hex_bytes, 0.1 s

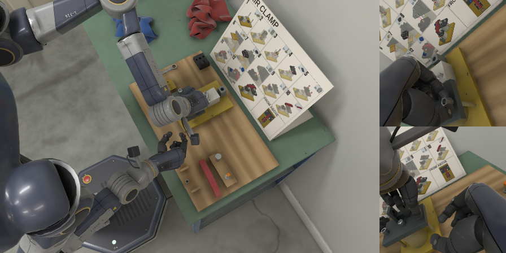R -62 910 333, 9 47 88, 100 0 -10, 10, tips 15 29 124, 15 64 125, 6 43 74, -10 40 66, -21 39 59. L -4 930 422, -13 98 17, -80 0 -60, 1, tips 16 -34 124, 16 -58 125, 6 -43 73, -10 -41 64, -21 -39 58. Base. Camera 1049, -2 93 37, 100 2 0

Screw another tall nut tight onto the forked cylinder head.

8037FC805800800800E618008008008008008008008008008008008008008008007F580180387D7F9A6AFFF8008008008008008008008007EE8007FB7ED800800800800800800
